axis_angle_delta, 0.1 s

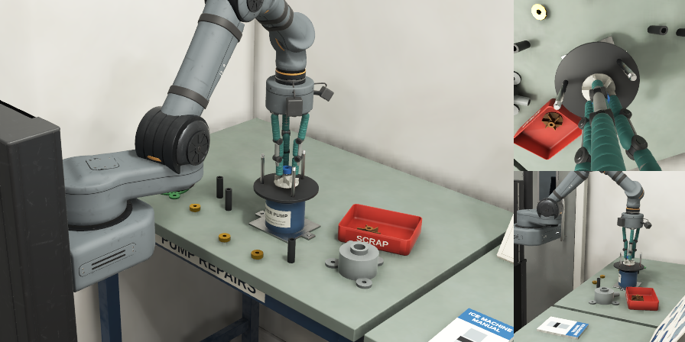R 585 12 146, 0 0 -100, -36 93 0, 23. Base. Camera -686 -1116 912, 66 63 -42, 70 -72 2

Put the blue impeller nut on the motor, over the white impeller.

position: 0.1 0.0 0.0; rotation: 0.00 0.02 -1.00 2.2; gripper: 1.4
